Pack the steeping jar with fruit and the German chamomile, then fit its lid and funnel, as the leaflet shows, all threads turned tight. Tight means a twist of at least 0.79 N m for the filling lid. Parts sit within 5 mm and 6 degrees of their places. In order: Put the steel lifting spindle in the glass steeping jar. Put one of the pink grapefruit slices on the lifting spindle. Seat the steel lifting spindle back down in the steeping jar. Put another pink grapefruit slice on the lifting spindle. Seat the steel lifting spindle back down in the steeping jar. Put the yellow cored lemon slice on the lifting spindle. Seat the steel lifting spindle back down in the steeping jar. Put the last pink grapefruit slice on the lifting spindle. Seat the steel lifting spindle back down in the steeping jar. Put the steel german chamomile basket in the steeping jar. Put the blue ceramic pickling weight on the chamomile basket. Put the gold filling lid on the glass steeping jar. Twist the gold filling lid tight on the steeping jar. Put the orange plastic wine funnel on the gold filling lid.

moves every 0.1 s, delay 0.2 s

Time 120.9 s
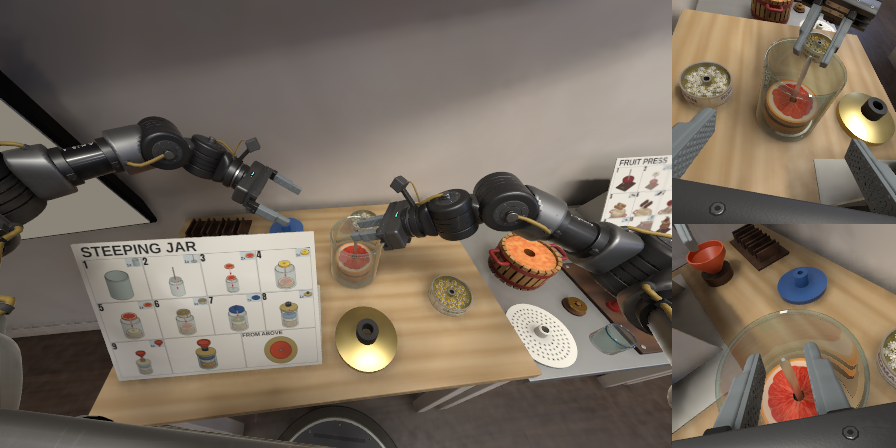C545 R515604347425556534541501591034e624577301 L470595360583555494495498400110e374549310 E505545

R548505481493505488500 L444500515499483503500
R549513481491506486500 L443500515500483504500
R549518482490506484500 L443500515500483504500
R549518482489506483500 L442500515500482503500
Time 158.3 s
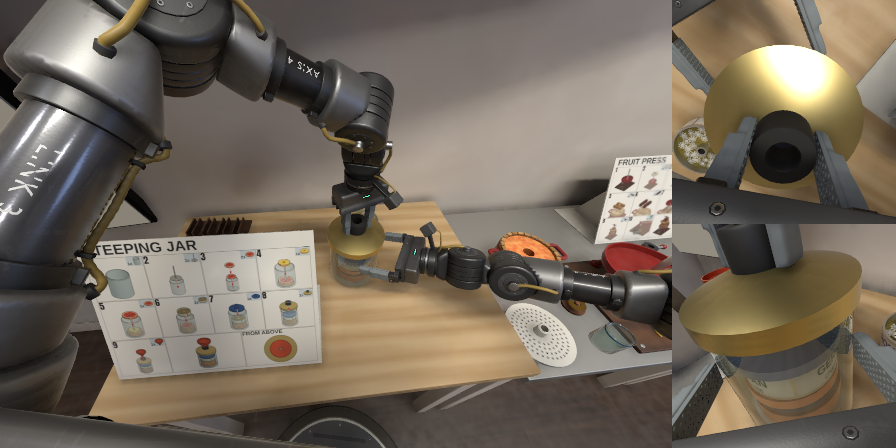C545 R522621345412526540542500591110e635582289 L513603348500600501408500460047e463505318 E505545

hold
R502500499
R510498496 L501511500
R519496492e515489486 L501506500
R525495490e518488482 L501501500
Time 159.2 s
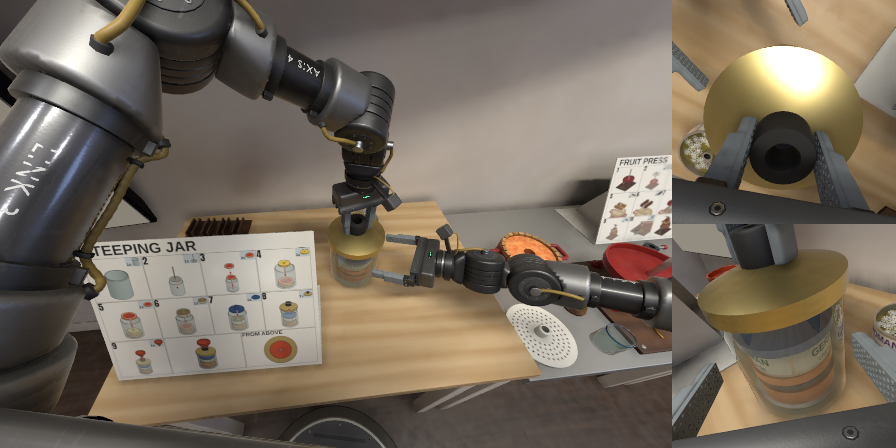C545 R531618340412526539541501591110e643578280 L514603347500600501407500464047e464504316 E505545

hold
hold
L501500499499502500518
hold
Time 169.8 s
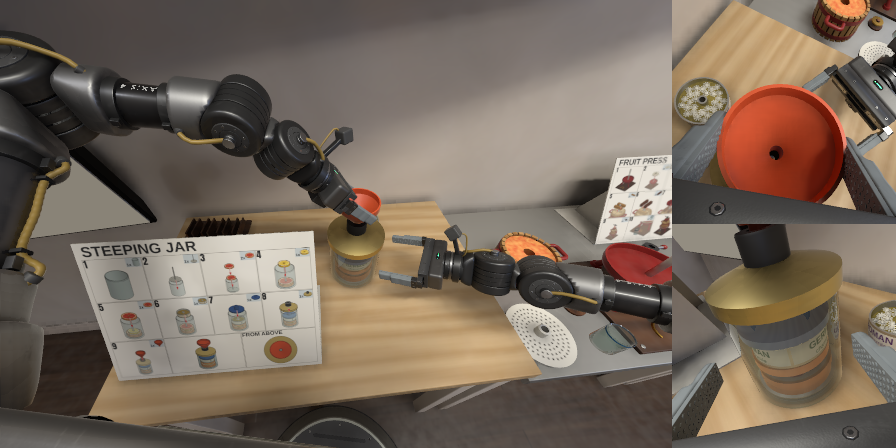C545 R532618339412526539541501591110e643578279 L516588349565572524536499407091e410524326 E505545

hold
hold
L500501500500500500519
hold
hold
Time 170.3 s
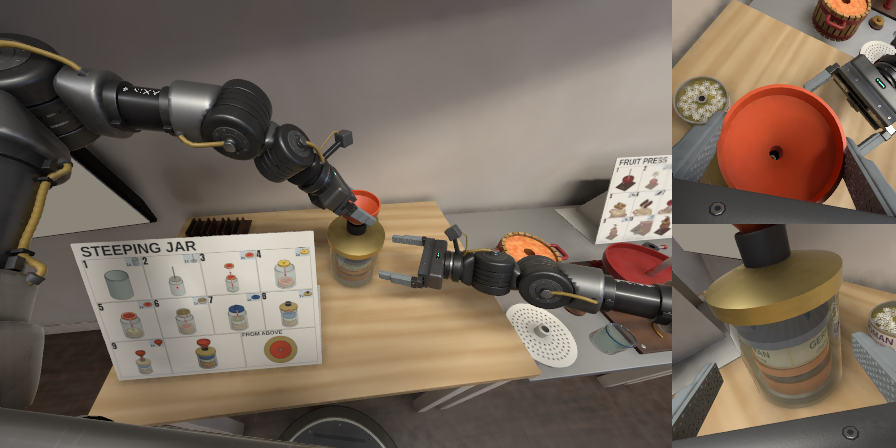C545 R532618339412526539541501591110e643577279 L516588349565572524536499407091e410524326 E505545

hold
hold
hold
hold
hold
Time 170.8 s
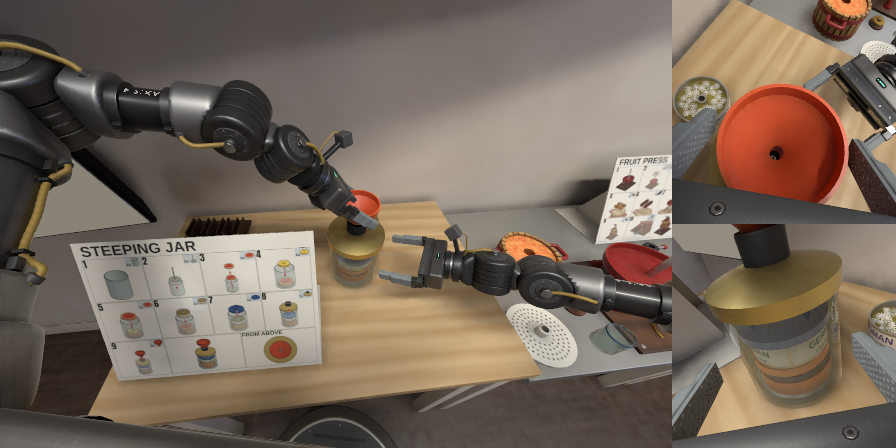C545 R532618339412526539541501591110e644577279 L516588349565572524536499407110e410524326 E505545

L496490498
L491478496
L484463494
L480455492
L478450492
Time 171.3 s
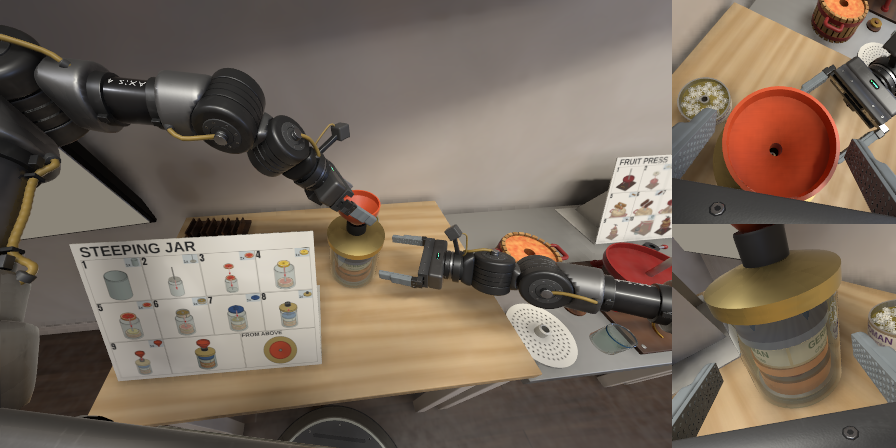C545 R532618339412526539541501591110e643577279 L513581348565572524536499407110e407520323 E505545

L479451492e481472477
L483460494e485477480
L488471496
L494485498
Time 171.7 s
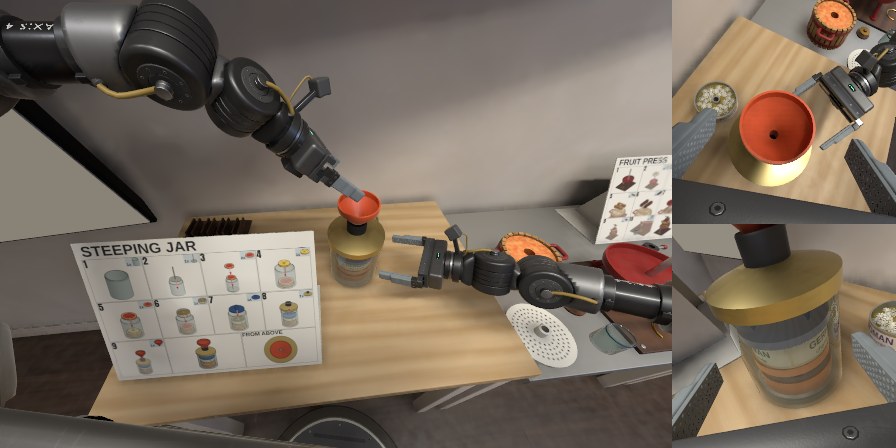C545 R532618339412526539541501591110e644577279 L504561345565572524536499407110e399510315 E505545

L498494499
hold
L500500500
hold
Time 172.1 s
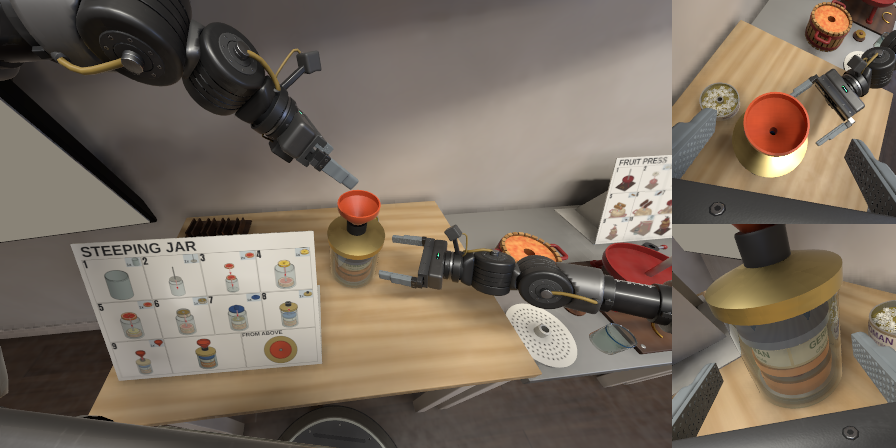C545 R532618339412526539541501591110e643577279 L503558344565572524536499407110e397508313 E505545

R503497498
R509493496
R517487492
R525482489
R529479487
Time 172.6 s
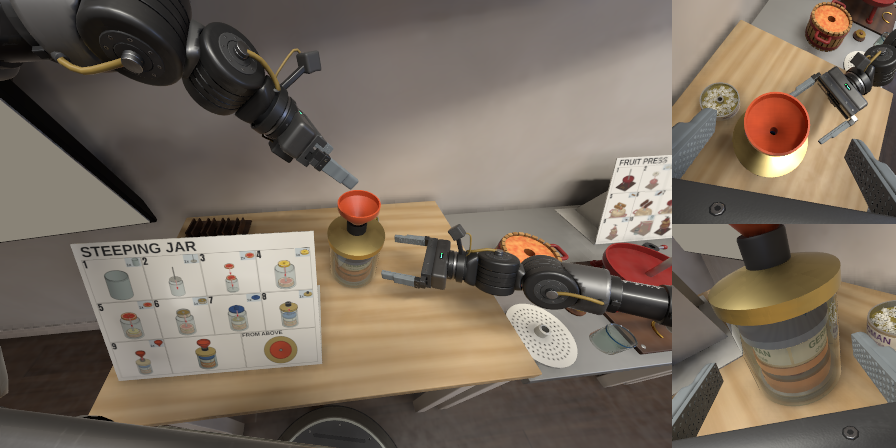C545 R536616337412526539541501591110e646575276 L503559344565572524536499407110e397508313 E505545

R530478486
R526481488
R520485491
R512491494
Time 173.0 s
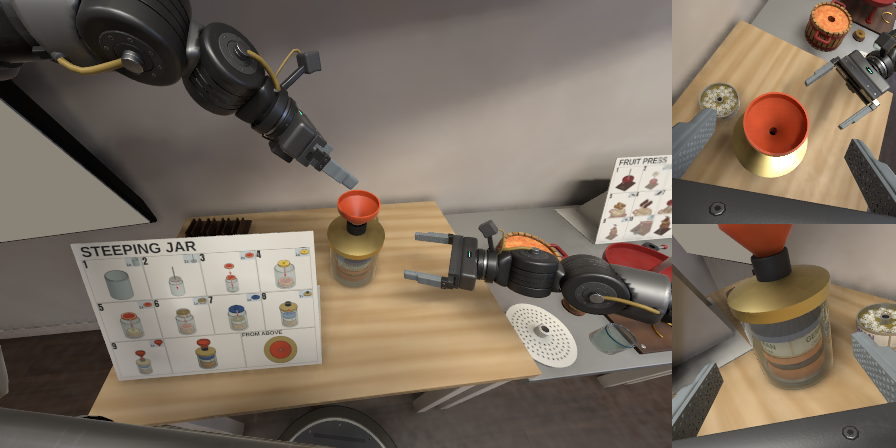C545 R548607332412526539541500591110e653569265 L503558344565572524536499407110e397508313 E505545

R506495497
hold
hold
hold
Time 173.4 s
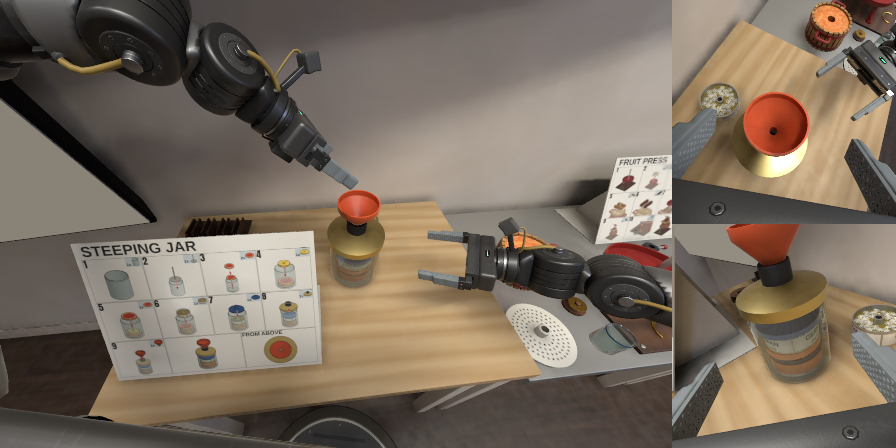C545 R550605331412526539541501591110e655567261 L503558344565572524536499407110e397508313 E505545

hold
hold
hold
hold
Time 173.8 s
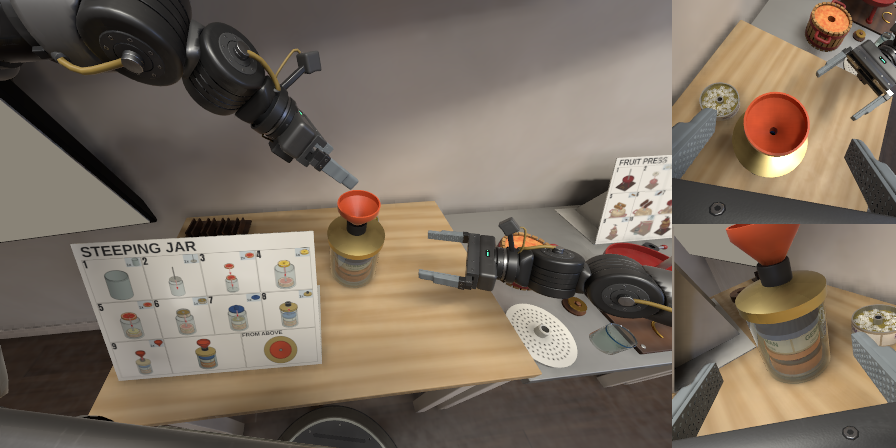C545 R550605331412526539541501591110e655567262 L503558344565572524536499407110e397508313 E505545

hold
hold
hold
hold
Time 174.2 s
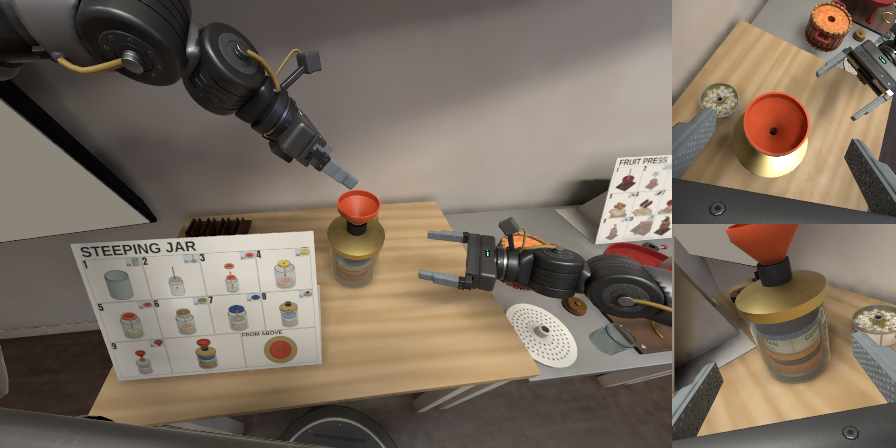C545 R550605331412526539541501591110e655567261 L503558344565572524536499407110e397508313 E505545

done
